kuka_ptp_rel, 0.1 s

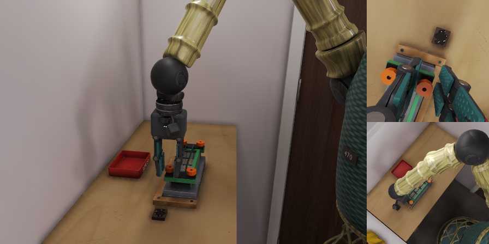R joints 148 6 24 118 -29 -37 -38, 627 -63 986, 1 0 -100, 98 -18 1, 30. Torso joints 608. Camera 631 663 1364, -5 -94 -34, -100 5 1

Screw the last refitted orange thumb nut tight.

PTP_REL {A1 0.73, A2 -2.14, A3 -1.97, A4 -0.26, A5 5.06, A6 0.84, A7 8.08}
GRIP(23.7)
